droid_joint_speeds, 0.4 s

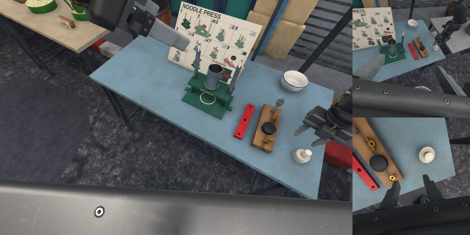R joints 111 67 -128 125 -70 -4 4, 377 -433 151, 0 0 -100, -63 -78 0, 50. L joints 122 36 -70 138 -62 5 -30, 401 41 512, 38 -67 -64, -86 -50 2, 110. Torso joints 708. Base. Camera 118 4 668, 52 3 -85, 6 -100 0

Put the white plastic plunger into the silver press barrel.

[-0.06, 0.30, -0.03, -0.22, 0.01, -0.06, -0.49, 0.55, 0.00, 0.01, 0.00, 0.00, 0.00, 0.00, -0.01, 0.00, 0.000, 0.000, 0.000, 0.000]
